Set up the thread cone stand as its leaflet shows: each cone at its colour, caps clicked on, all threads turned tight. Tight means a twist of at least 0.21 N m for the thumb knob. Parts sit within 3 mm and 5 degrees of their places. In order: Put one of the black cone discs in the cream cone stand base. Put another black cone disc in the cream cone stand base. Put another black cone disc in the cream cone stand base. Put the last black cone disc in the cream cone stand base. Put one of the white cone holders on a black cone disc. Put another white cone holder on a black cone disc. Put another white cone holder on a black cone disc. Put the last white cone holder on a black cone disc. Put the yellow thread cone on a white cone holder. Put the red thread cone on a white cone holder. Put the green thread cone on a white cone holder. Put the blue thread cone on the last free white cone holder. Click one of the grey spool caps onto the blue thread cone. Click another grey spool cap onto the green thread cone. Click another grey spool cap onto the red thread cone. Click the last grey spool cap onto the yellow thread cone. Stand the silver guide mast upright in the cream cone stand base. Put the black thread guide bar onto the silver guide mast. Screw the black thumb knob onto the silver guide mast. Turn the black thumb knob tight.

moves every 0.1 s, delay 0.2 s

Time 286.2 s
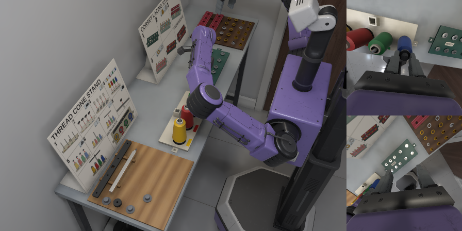C548 R559708594489598514580500561064e637696596 L531748523500600500538500592028e526693439

L465495458
L458504450
L456509446
L456511445
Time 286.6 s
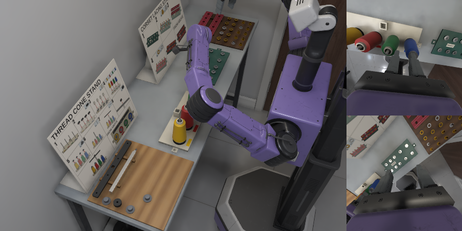C548 R559708594489598514580500561064e637696596 L525743516500600501538500592028e525691431

L458511443
L459511442
L461511440
L463511439
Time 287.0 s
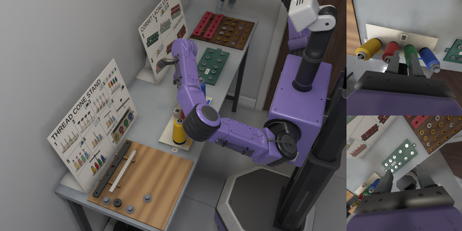C548 R559708594489598514580500561064e637696596 L510746498500600501538499592028e523693415

L465511438
L467511437
L470512436
L472512434
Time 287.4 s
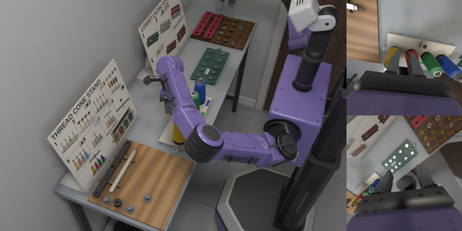C548 R559708594489598514580500561064e637696596 L500749481500600501538499592028e524697398

L475511433
L477511432
L480511432
L482511431
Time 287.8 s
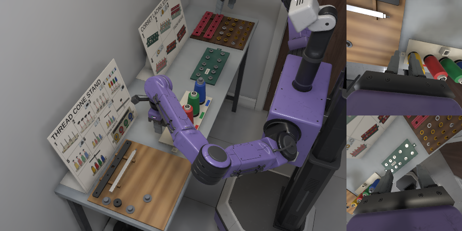C548 R559708594489598514580500561064e637696596 L490753460500600501538499592028e528701383

L484511431
L486511430499501500500
L488511430
L490512430499500500503
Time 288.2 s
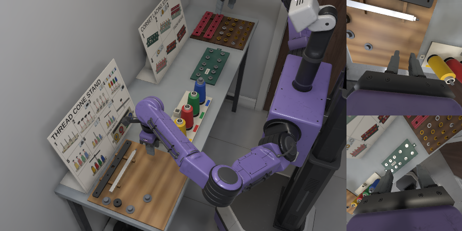C548 R559708594489598514580500561064e637696596 L483757438500600501538499592028e535707370

L491512434499500500500
L493514441
L495518457
L497520474
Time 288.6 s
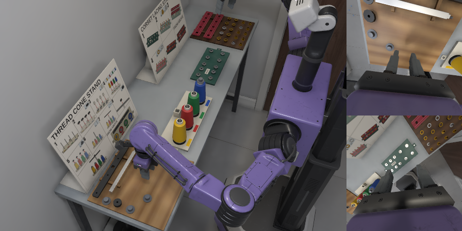C548 R559708594489598514580500561064e637696596 L479761413500600501539499592031e544716360

L498516488
hold
L500503499
hold
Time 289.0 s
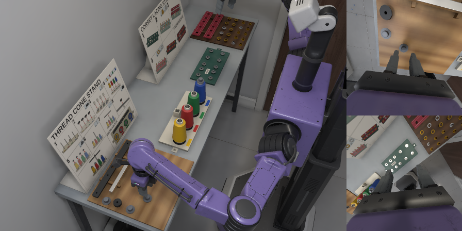C548 R559708594489598514580500561064e637696596 L478767402500600501539499592031e548721356

hold
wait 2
L501508500
L501516500
L502525500
